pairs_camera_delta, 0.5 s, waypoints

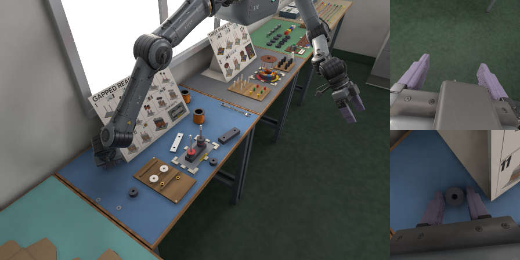R -343 132 1034, -19 38 90, 90 -29 31, 43. L 638 -63 1009, 52 84 11, -68 49 -54, 94. Base. Camera 799, -1 -75 -66

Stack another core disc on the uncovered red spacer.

R: position x=-1 y=-4 z=-4 grip=-16 | L: position x=+0 y=+0 z=+0 | base forward=+0 left=+0 turn_left=+0.0
